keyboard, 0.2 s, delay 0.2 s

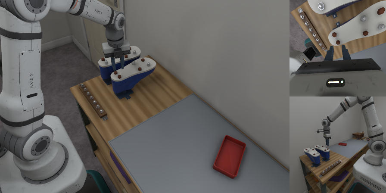R -112 604 756, 0 100 0, 95 0 30, 26. Base. Camera 810, 1 73 69, 100 -2 0

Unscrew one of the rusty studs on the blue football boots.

> f4 e4
